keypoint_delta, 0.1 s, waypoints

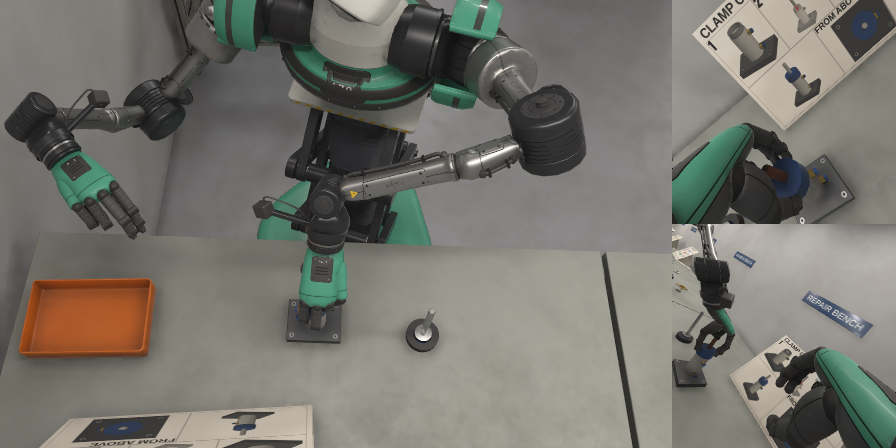R -321 922 475, 39 82 -43, 57 -57 -59, 34, tips 15 23 124, 23 71 125, 7 72 125, -10 40 66, -22 39 60. L -30 1057 394, -3 100 2, 8 -2 100, 40, tips 14 -19 124, 24 -73 125, 5 -75 125, -10 -42 56, -22 -41 51. Base. Camera 1163, 1 89 46, 100 -1 0

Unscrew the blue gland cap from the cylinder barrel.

R499501501504496497498501502t500500500i500499500m500499500r500500500l500500499 L498500501465501470542501529t506455482i498524493m500525491r500500500l500500500 B500500500
